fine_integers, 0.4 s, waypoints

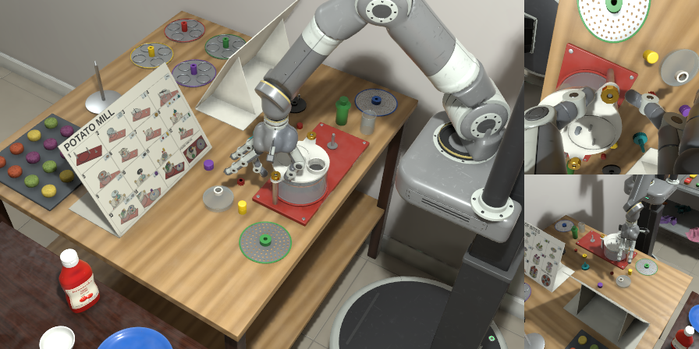R 480 166 137, 0 0 -100, 93 36 0, 43, tips 0 -36 176, 30 120 161, 0 30 178, -30 119 162. Camera -149 1188 1373, 38 -58 -72, -84 -55 0
48003,16583,13724,-17756,-25890,-31,4257,0,-3627,17577,3034,12049,16073,0,2961,17818,-3034,11890,16218

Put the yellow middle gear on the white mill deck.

47978,16541,15641,-17753,-25902,-61,3853,0,-3171,17649,3034,12470,15675,0,2947,17824,-3034,12495,15729
